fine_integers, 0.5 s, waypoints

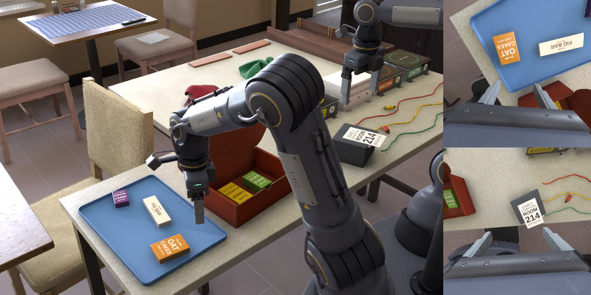R 377 -237 233, 0 0 -100, 0 -100 0, 110. L 409 287 96, 0 0 -100, 88 -47 0, 71. Base. Camera -290 736 776, 68 -51 -53, -62 -79 -3
37719,-23658,23341,-31405,2,29,11000,40904,28729,9569,26924,16147,11,7131,0,0,0

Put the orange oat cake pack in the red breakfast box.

37709,-23694,23337,-31415,7,4,11000,41292,36649,7944,23954,20302,-1,7132,-48,19,1
